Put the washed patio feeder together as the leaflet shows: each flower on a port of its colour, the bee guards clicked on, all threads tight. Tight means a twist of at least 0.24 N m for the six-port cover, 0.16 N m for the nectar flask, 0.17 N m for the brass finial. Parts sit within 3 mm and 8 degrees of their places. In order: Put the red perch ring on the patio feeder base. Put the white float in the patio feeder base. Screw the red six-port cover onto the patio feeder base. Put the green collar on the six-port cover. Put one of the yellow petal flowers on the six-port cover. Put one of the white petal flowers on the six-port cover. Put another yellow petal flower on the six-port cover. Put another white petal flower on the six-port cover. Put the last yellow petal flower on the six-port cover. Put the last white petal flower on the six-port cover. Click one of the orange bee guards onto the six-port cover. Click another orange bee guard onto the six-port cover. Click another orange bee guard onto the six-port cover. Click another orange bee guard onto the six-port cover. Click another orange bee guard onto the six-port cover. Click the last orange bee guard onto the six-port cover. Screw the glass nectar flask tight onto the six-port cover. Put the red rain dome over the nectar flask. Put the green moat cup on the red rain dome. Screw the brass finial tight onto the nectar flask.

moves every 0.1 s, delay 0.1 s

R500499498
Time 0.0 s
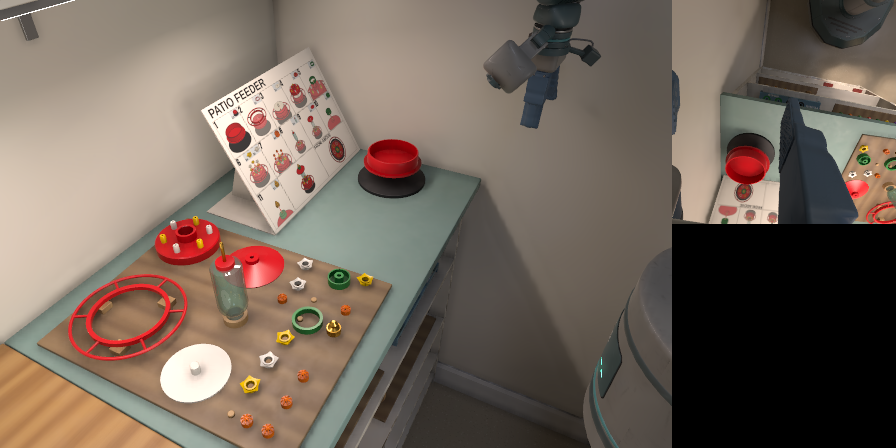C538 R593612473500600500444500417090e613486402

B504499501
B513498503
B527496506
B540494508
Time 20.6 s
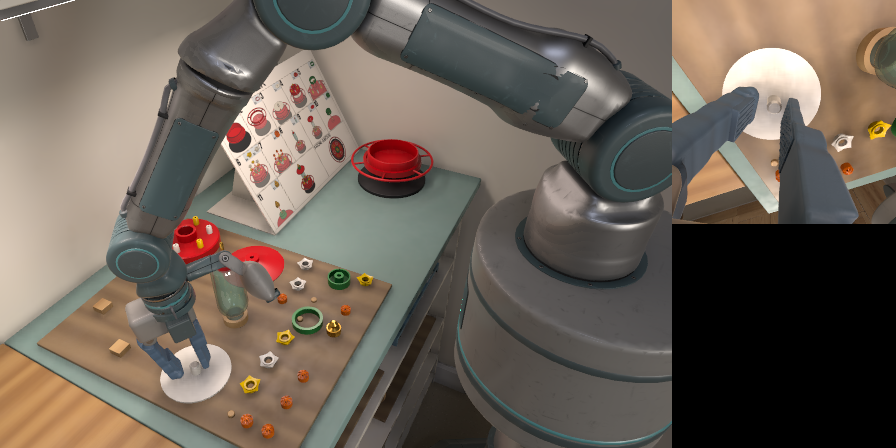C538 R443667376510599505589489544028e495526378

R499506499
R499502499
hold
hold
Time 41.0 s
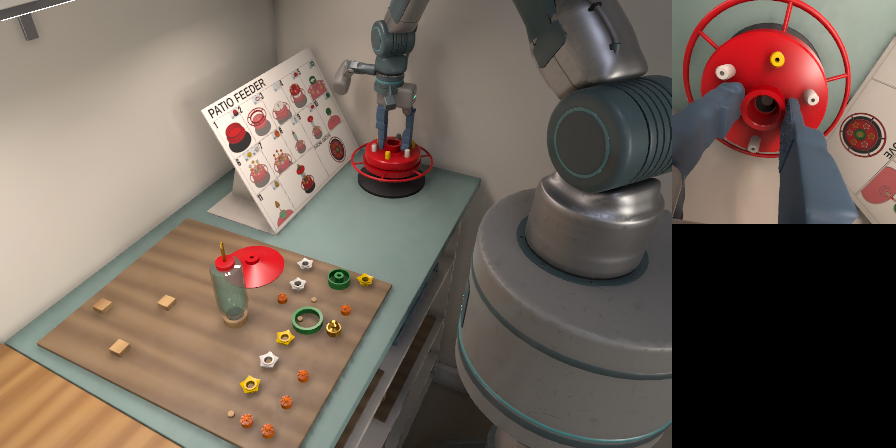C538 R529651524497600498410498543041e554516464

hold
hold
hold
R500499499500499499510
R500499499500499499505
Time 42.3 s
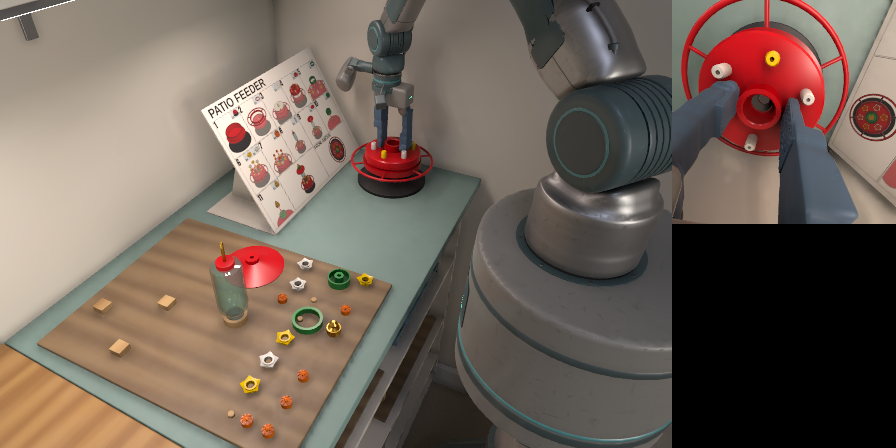C538 R528651525500600499416500554046e553516464

R500485497500491500500
R498489494500475500500
R497494491500460500500
R498497489500450501500
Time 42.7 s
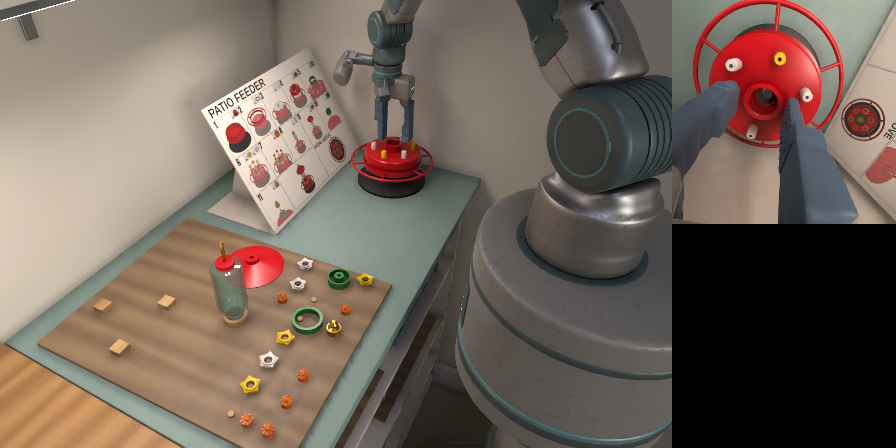C538 R528646524500600499408500540046e554513462

R500498487500444501500
R503499487500442501500
R505499488500442500500
R507498490499442500500
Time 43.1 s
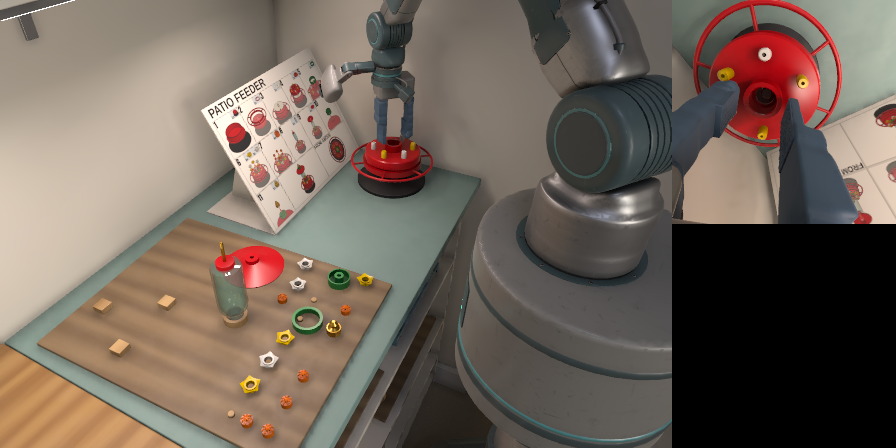C538 R528645519500600500407500464046e553510460

R509498491499442501500
R511499493499442501500
R512499494500442501500
R511498497500442500500
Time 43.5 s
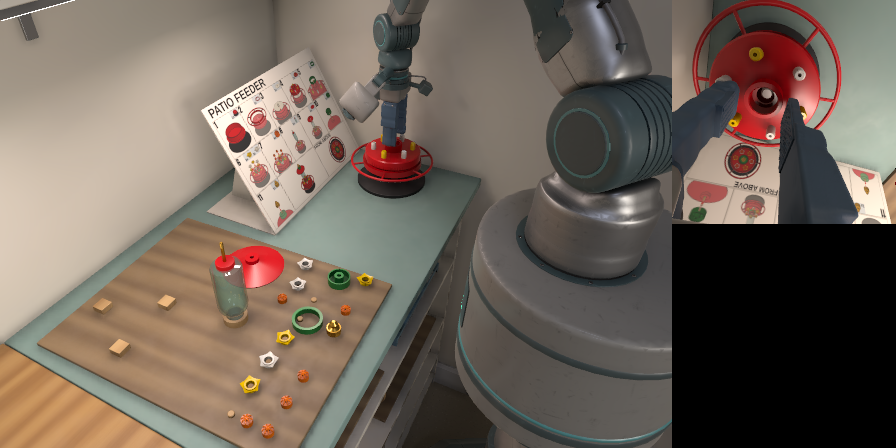C538 R531646516500600499465499406046e555508459

R512498500500442500500
R511499503499442500500
R510499504499446500500
R508499504500453500500
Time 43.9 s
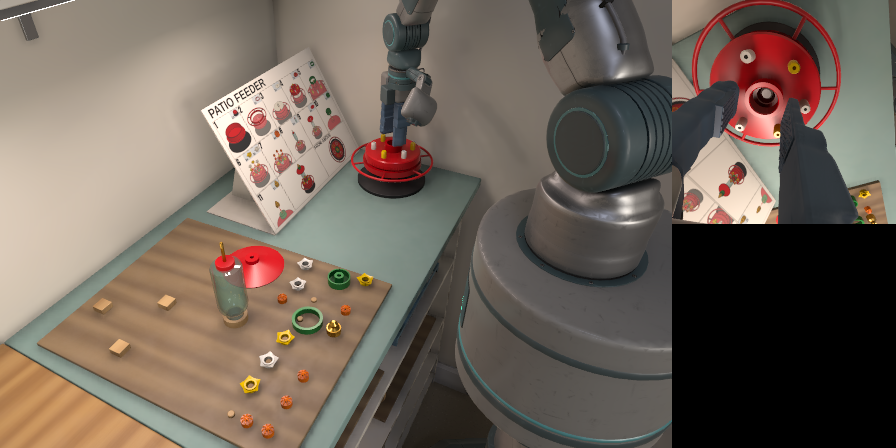C538 R536645516500600499547499412046e558508459

R505500503501467500500
R502503501501484500500
R500507499500496500500
R500510499
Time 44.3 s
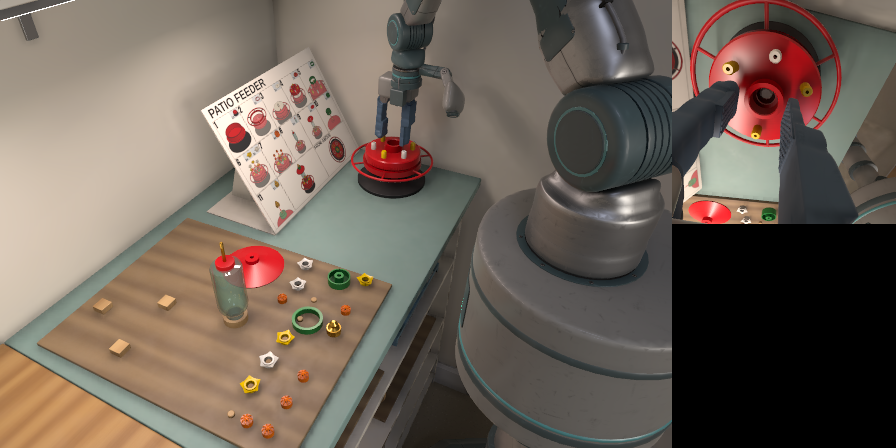C538 R538646518500600499584500445046e559509460

R500510499
R500507499
R499503499
hold
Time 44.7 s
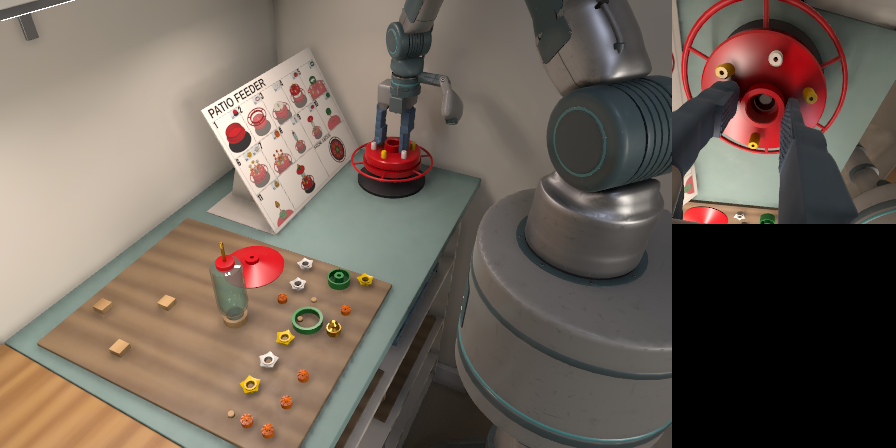C538 R538651518500600499583499445046e558511462

R500499499
hold
hold
R500499499500500500487
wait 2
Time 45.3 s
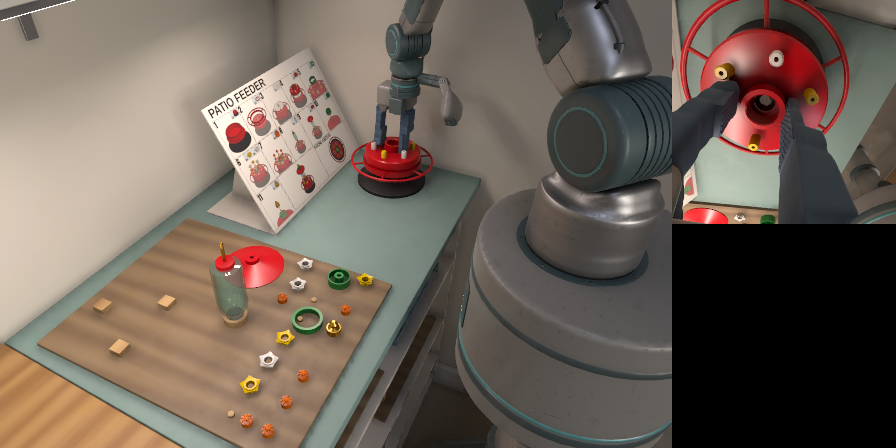C538 R538651518500600499583499445046e558512463

hold
hold
hold
R500499498501508500500
R498499497501523500500
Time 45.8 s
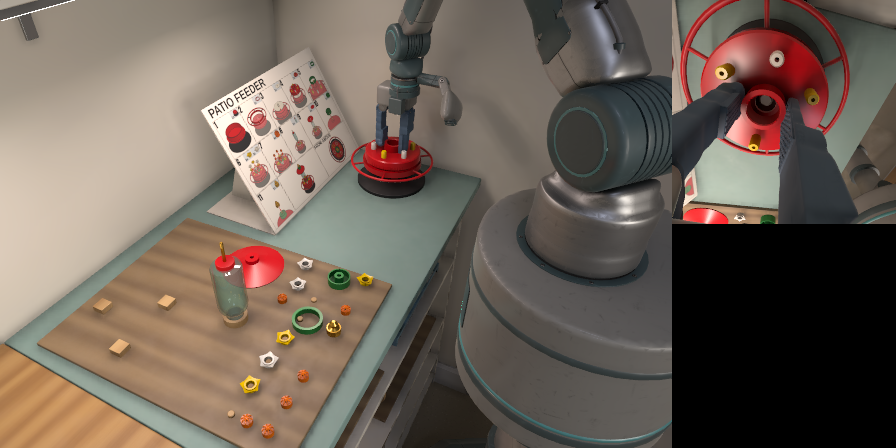C538 R538651518500600499583499445041e558512463

R496499495501538500500
R494499495500547500500
R492499496500552500500
R491499497500554500500
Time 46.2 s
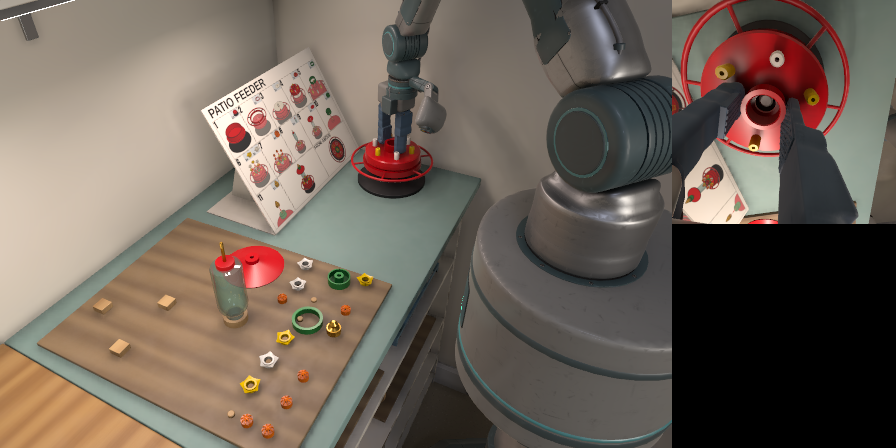C538 R536651517500600499548499412041e557511462

R491499499501554500500
R491499501501554500500
R492499502501554500500
R492499504501554500500
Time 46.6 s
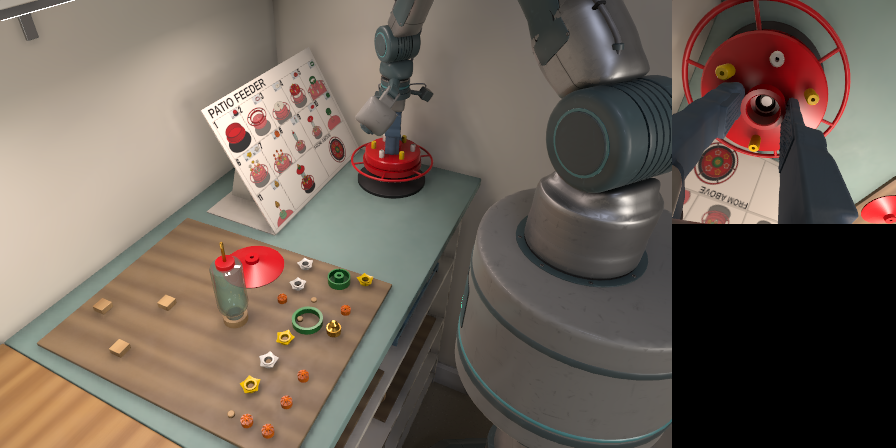C538 R532651517501600499472499404041e554512462

R493499506501554500500
R495499507501554499500
R497500507502550499500
R498499507502544499500
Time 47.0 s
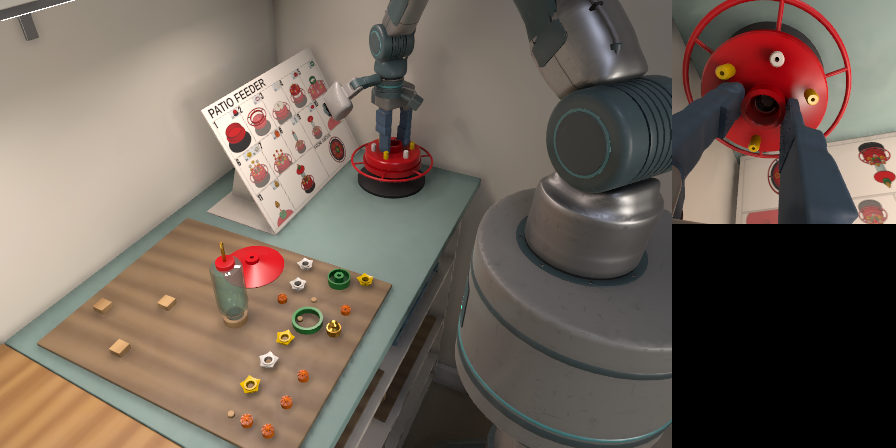C538 R529651519500600498412499453041e553514463

R499499505502532499500
R500499502501518499500
R500499499500508500500
R500499498
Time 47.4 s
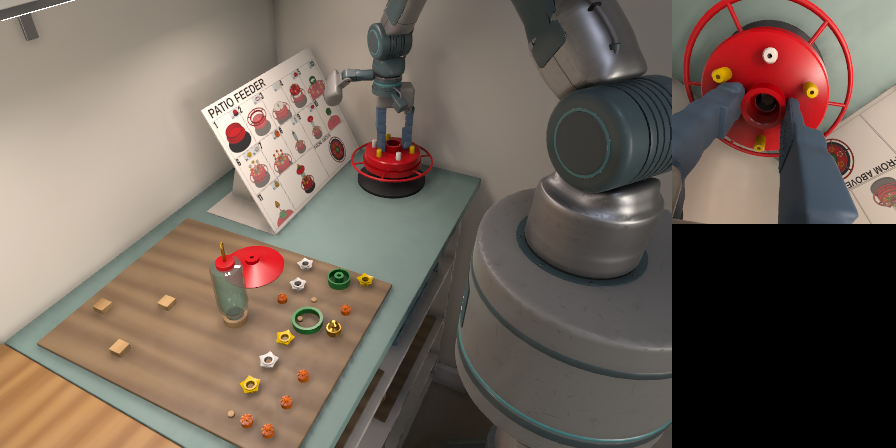C538 R528652522500600499400500498041e553515463

R500499498500501500490
hold
hold
hold
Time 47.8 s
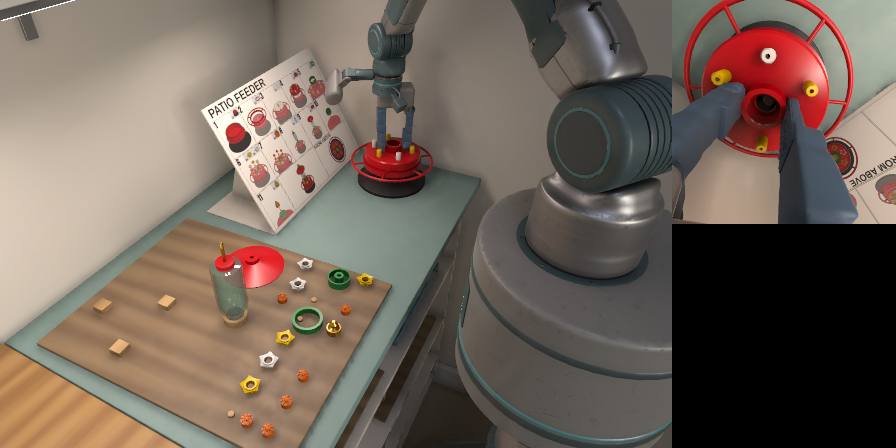C538 R528652522500600499400500500040e553515464

hold
R500499500501508499500
R500499501501515499500
R500499500500514500500
R499499499500509500500
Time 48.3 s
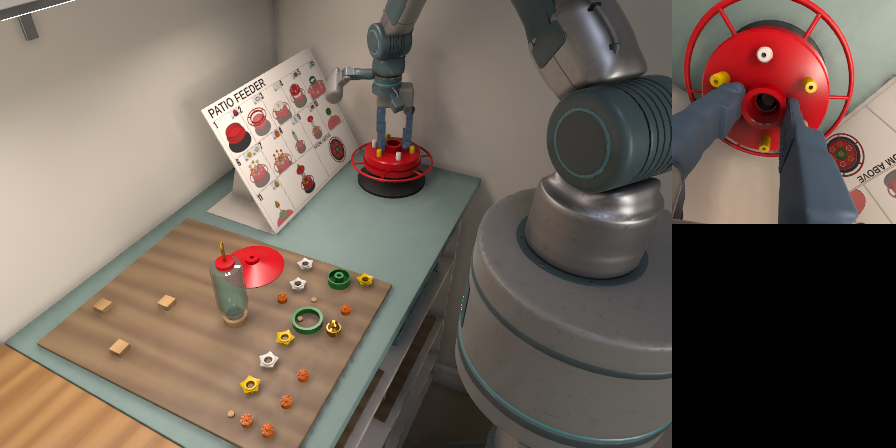C538 R528652522500600499401500510040e553516464

hold
hold
hold
R500499500500506500500
